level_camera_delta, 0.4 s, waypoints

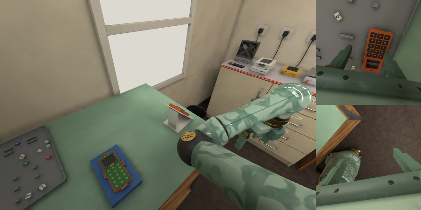R 354 414 280, 0 100 0, 97 0 23, 110. L -648 406 125, 1 100 0, -74 0 -67, 75. Base. Camera 461, 0 63 77, 100 0 0

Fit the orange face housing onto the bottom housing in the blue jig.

R500500500 L470515495500500501500 B500500500
